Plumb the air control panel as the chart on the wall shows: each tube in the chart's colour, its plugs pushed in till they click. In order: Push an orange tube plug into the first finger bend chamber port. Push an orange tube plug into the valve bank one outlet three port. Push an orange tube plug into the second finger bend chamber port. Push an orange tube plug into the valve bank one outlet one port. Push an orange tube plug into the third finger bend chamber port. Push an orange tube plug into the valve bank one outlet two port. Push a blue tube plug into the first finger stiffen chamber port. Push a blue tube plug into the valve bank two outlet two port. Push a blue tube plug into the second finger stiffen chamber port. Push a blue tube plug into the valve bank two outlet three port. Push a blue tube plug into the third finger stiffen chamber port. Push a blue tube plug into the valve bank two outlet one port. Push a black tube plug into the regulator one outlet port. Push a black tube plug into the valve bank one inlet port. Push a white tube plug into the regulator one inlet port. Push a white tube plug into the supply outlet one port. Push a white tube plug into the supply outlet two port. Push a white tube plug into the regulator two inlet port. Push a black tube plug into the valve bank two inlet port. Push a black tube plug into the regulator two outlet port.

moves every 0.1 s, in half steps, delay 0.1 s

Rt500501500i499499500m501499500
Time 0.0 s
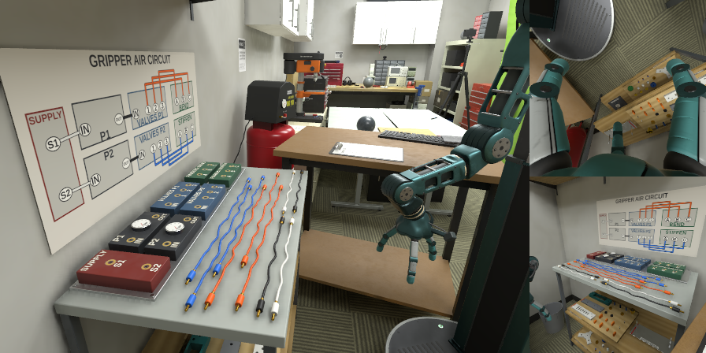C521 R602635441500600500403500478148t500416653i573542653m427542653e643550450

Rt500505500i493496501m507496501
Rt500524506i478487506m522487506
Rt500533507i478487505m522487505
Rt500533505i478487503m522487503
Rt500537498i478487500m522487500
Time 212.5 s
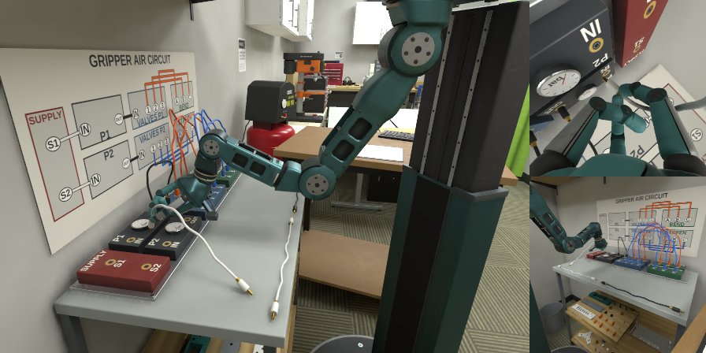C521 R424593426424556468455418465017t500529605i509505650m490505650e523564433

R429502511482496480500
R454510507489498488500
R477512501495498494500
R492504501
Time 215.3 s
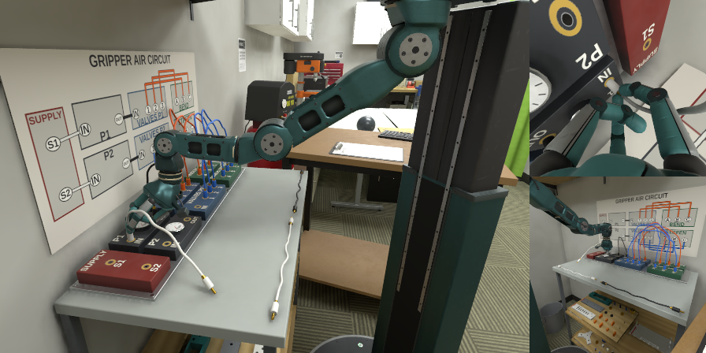C521 R413602427437569464436428474017t500529605i510506650m491505650e504544436

Rt500500502i493496496m507496496
Ri509505499m491505499
hold
Ri509505498m491505498
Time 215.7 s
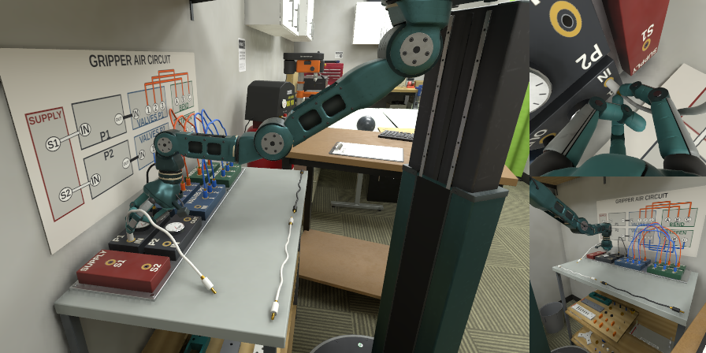C521 R413601427437568464436427474024t500529607i514508649m486508649e504544436

Rt500500498i505503501m495503501
Ri500500503m500500503
Ri497499503m502499503
Ri497498503m503498503
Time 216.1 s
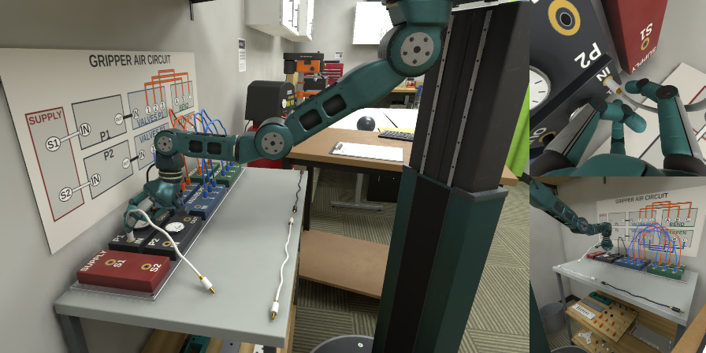C521 R413601427437569464436427474030t500529605i518510651m482510651e504544436

Rt500500501m502499501
hold
Rt500500502
Rt500500501
hold
R502500501
R517494507500502500500
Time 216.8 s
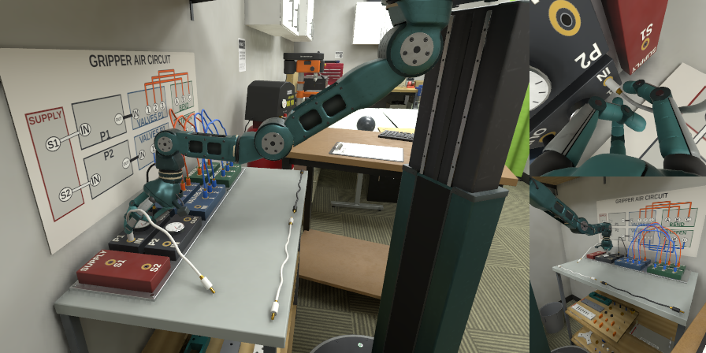C521 R414601427437569464436427474028t500529606i516509653m484509652e504544436

R536490511500506503500
R558490504500514503500
R572490492499522504500
R577490483499526504500
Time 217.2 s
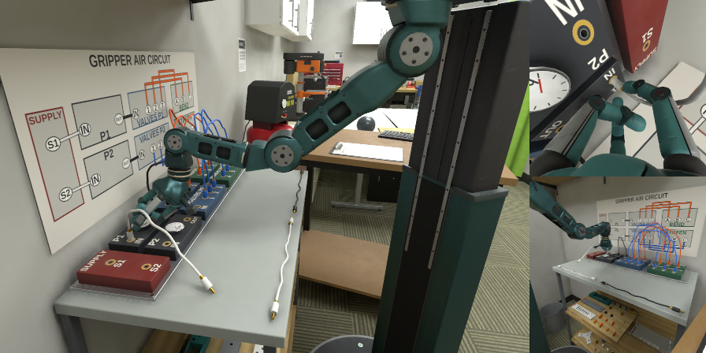C521 R420599429434568467436427477027t500529606i516509653m484509652e512554436

R575488479499526504500
R565488480498522506500
R548492484497518505500
R529496491498512503500
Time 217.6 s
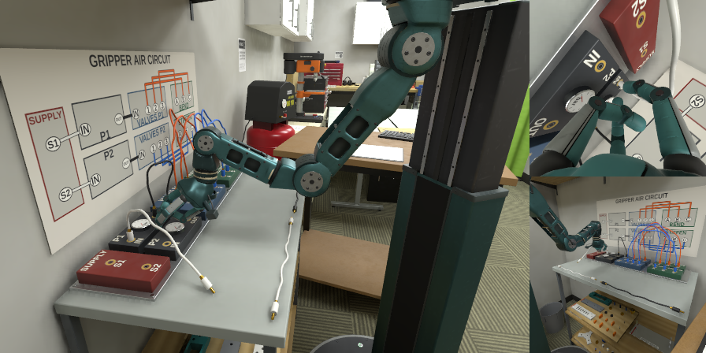C521 R435597425427565479436424489028t500529606i516509653m484509652e528567431

R512498496
hold
hold
R498500499
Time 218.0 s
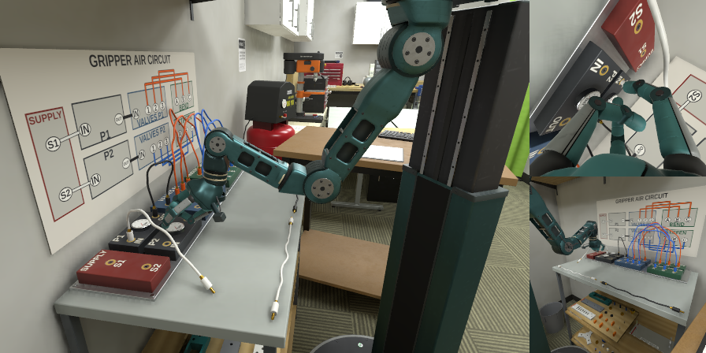C521 R439596424425564483436423493027t500529607i516509653m484509652e533569430

hold
hold
hold
hold
hold
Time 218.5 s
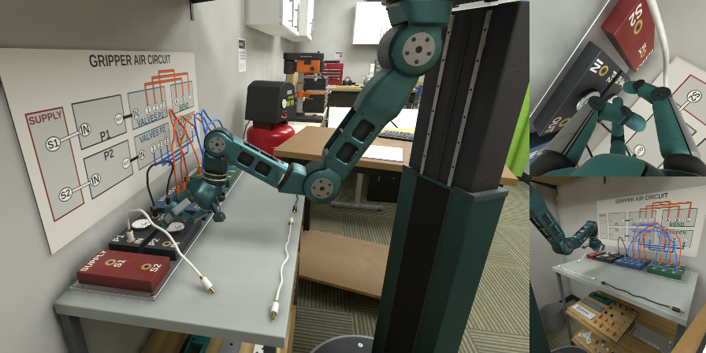C521 R439596424425564483436423493027t500529606i516509653m484509652e532569430

R522492489498504499500
R549486476497510500500
R571484457492524504500
R580484439488540506500
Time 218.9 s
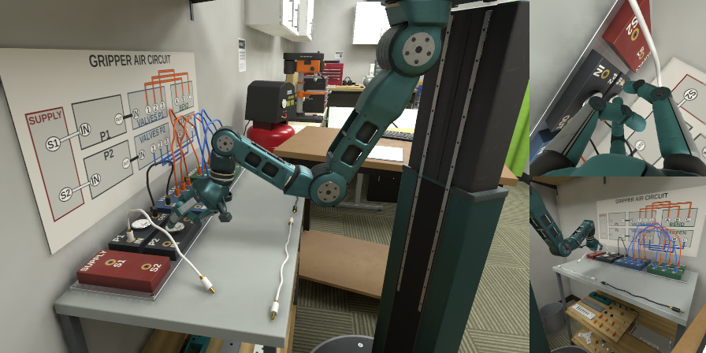C521 R448594420423563488437423501028t500529606i516509653m484509652e540573428

R568486421486550502500
R547494408488552496500
R524504400490552490500
R508512401490552486500
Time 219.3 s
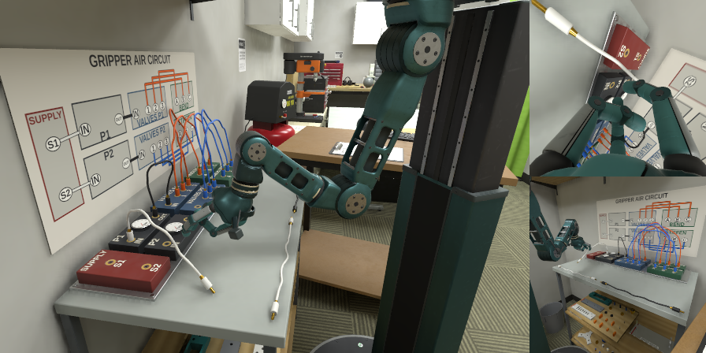C521 R459592402424564511441425530027t500529606i516509653m484509652e546575419

R495518409490550479500
R490522420492548473500
R486522436494544467500
R487524452495538462500
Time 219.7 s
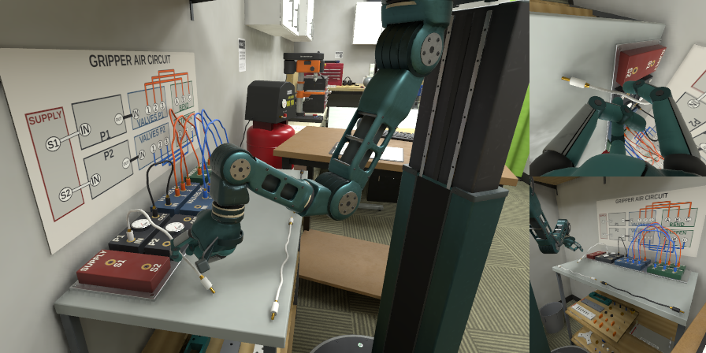C521 R458597385445577532443437553027t500529606i516509653m484509652e533566406

R490522469495534458500
R494518481495530455500
R499508492494528452500
R507502500494524452500
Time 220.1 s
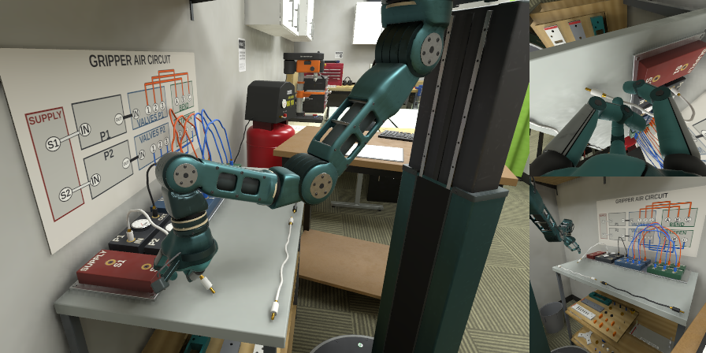C521 R457601381480590539441457568027t500529607i516509653m484509652e517551399

R519500508496518453500
R527504514497514459500
R527510517499508470500
R525518517502500480500
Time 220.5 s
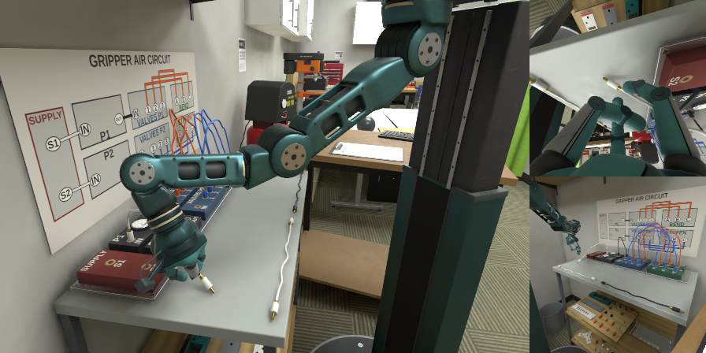C521 R463602383511592538439476575027t500529606i516509653m484509652e506539400

R516514511501498488500
hold
hold
hold
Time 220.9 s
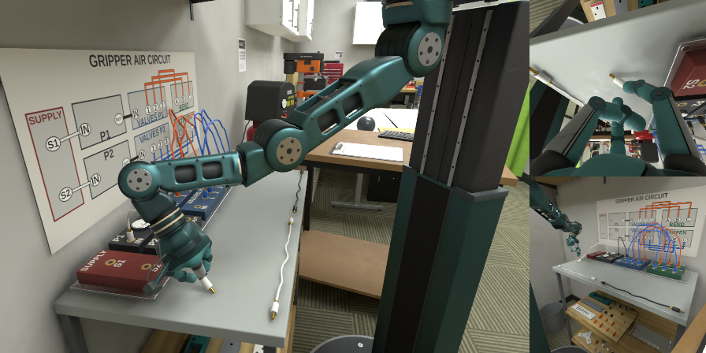C521 R465604384515591539437479575027t500529606i516509653m484509652e505538400

R496510512494506498500
R492520521486510495500
R494526525489508495500
R495522521
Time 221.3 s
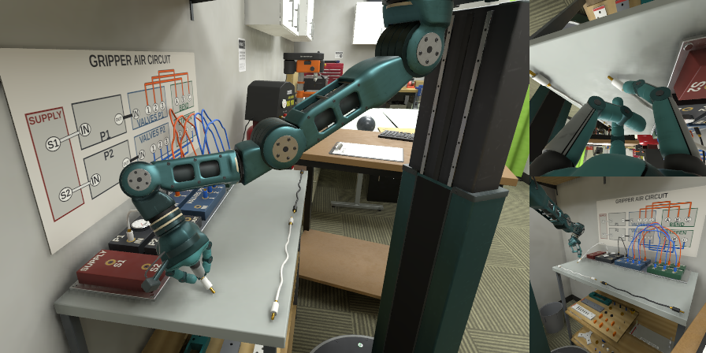C521 R464607388520593532440485579027t500529606i516509653m484509652e503537404

R499520516
R496514512
hold
R499500502
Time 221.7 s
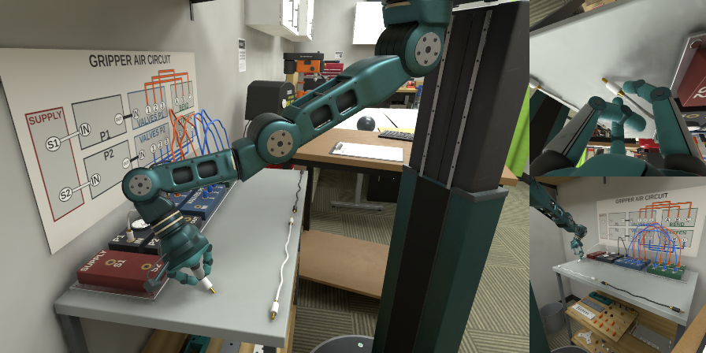C521 R464610390520593532440485579027t500529606i516509653m484509652e502535405

hold
hold
R500500500i492495500m509495500
Ri482489489m518490490
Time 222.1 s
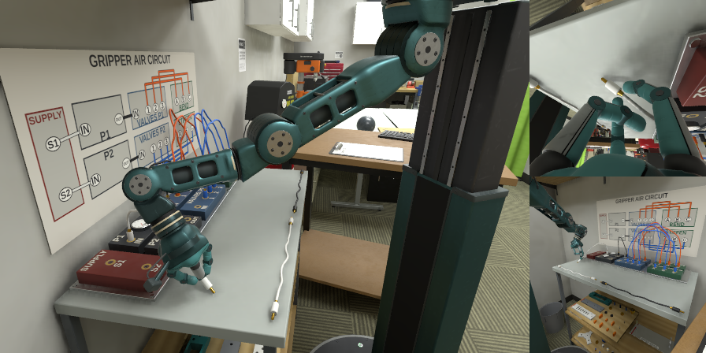C521 R464610390520593532440485579027t500529606i516509653m484509652e502536405

Ri481489488m518489489
Ri482490487m518489487
Ri482490487m518490487
hold
